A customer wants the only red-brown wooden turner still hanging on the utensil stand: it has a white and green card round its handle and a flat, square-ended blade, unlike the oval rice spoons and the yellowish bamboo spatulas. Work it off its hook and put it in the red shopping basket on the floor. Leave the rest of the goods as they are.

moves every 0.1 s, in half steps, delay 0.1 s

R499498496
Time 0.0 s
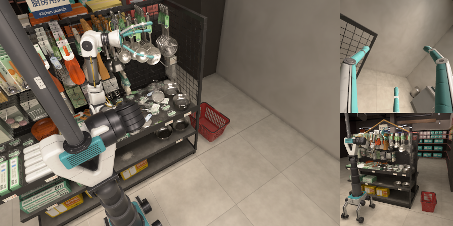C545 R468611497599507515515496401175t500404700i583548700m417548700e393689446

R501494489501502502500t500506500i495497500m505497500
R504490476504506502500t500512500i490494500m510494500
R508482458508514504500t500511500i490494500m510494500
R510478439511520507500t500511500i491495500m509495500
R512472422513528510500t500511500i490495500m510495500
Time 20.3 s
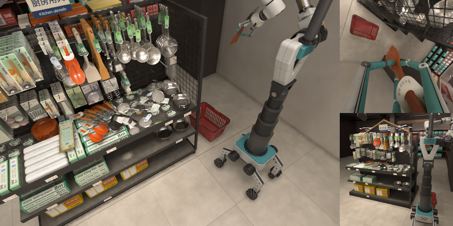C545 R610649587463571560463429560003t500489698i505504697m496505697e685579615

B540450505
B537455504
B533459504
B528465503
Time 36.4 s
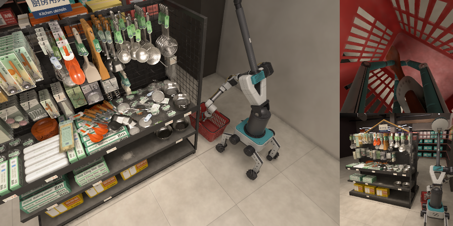C545 R577946658476592532556540427003t500489698i505505697m496505697e648817674

R500558503
R500548500497500500500
R505540493
R505536491499500498500m510492495
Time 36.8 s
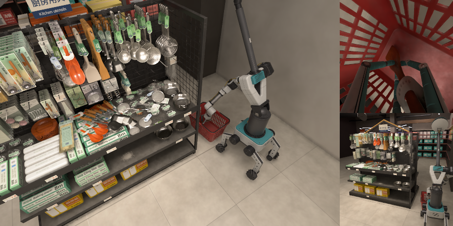C545 R577957658477592531556538427003t500489698i505505697m496505697e647822665

R510536484t500507498i494495497m505495497
R513536485t500499500i503500500m497500500
R515536480t500495501i509503502m491503502
R515534483i509502502m491502502
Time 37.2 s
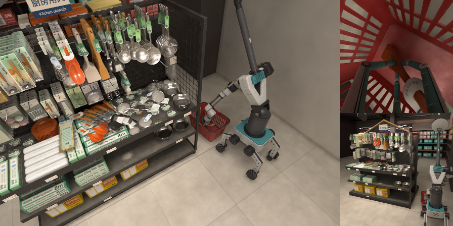C545 R579963656478593530556538426008t500487698i507507698m494507698e646825659

R513532485t500494501i510503501m490503501
R510528487i507502501m493502501
R510522490i504501500m497501500
R507514492t500501500i499500500m501500500
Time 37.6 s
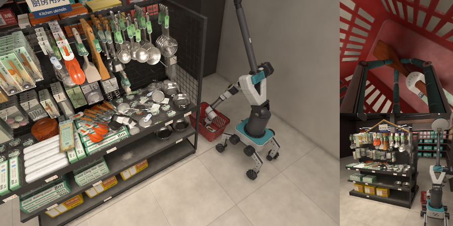C545 R581969654478593530556537426029t500480700i519510700m482510700e646828652

R503506495i497499500
Rm502499500
R501498502
hold
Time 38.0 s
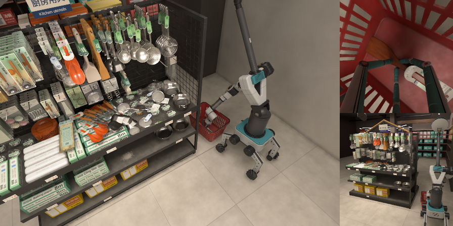C545 R581971653478593530557537427024t500481699i516509700m484509700e646829649

hold
hold
hold
R501496502
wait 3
Rt500498500i502501500m498501500
Rt500492500i507504500m493504500
Rt500487500i511507500m488507500
Rt500485500i513508500m486508500
hold
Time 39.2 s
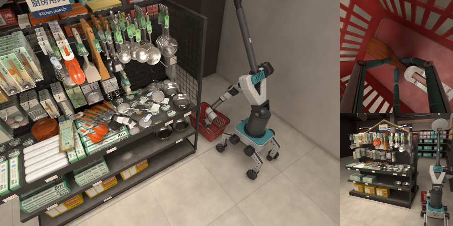C545 R581971653478593530557537426041t500473700i523513700m477513700e646829649

hold
hold
hold
R502494499
R502482499
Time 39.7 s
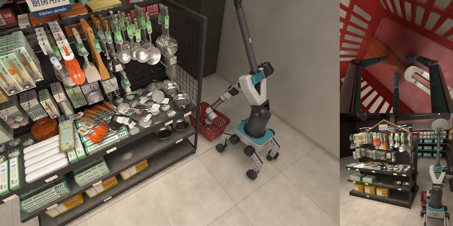C545 R581971653478593530557537426061t500463700i532519700m468519700e646829649

R502464499
R503440498498500501500
R505418496e516466589
R505396496500500503500e514454599
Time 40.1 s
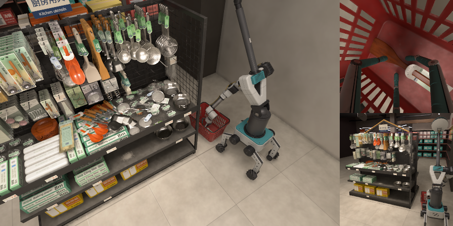C545 R581965653477593530556538426061t500463700i532519700m468519700e647828656

R502378496501498502500t500497500i502501500m498501500
R503368498504498502500i503501500
R503364498504500502500
R503362495505500503500t500497500i503502500m497502500e504442570
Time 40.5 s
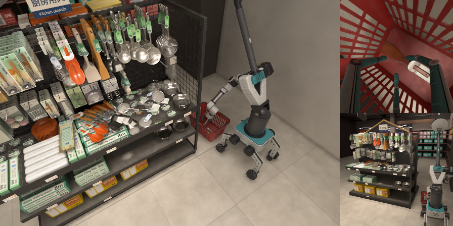C545 R582948653476592530556539427065t500461699i533519700m466519700e650819673

R504362492507500505500e500442561
R507364489511500507500t500495500i504503500m495503500e497444551
R512366486512500509500t500498500i502501500m498501500e495450542
R513366485515500509500t500495500i505503500m495503500e492454532
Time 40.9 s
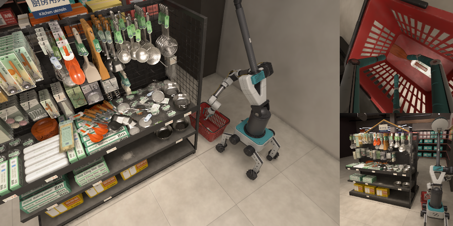C545 R582922652472590534555544429075t500456699i538522700m462522700e651809684

R514370482516500510500t500498500i503501500m498501500e487456525
R512380483516502510500t500494500i506503500m495503500e486462518
R510396484513502510500t500497500i502501500m498501500e484468512
R509418488511502507500t500494500i505503500m495503500
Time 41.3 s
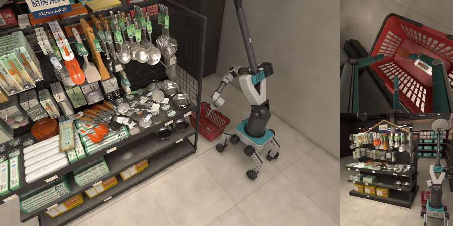C545 R584903650467585541552552432083t500452700i542524700m459524700e650801689

R505438491508500504500
R503462495
R500482497503500500500
hold
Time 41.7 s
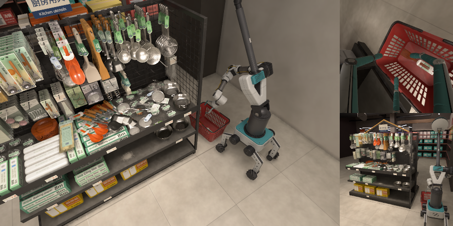C545 R585890648465582545550557435094t500446700i546526700m454527700e648798691

hold
hold
R502498499
hold
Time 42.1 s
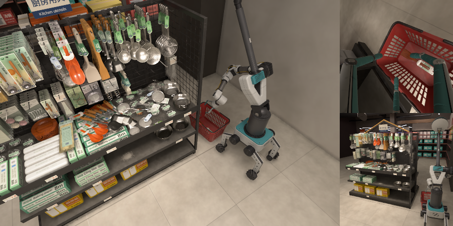C545 R585890648465582545550557435094t500446700i546527700m454527700e647797690

hold
hold
hold
hold
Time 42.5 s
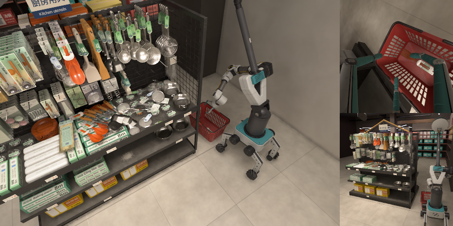C545 R585890648465582545550557435094t500446700i546527700m454527700e647797691

done
